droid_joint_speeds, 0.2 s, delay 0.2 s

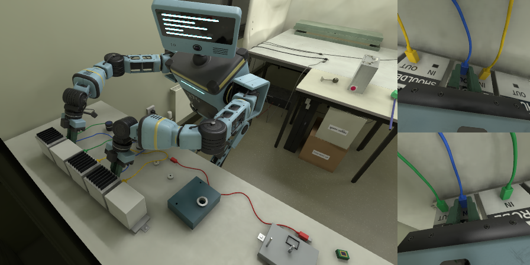R joints 127 27 -101 65 -92 63 -151, 723 -197 59, 36 8 -93, -19 98 1, 16. L joints 124 21 -95 80 -106 75 -107, 663 101 62, 37 1 -93, -18 98 -7, 16. Torso joints 334. Base. Camera 828 692 729, -56 -54 -62, -73 68 7

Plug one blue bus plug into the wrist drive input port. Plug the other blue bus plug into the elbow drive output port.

[0.00, 0.00, 0.00, 0.00, -0.01, -0.01, 0.01, 0.76, 0.00, -0.01, 0.00, -0.02, 0.01, 0.01, -0.02, 0.76, 0.000, -0.002, 0.000, 0.00]
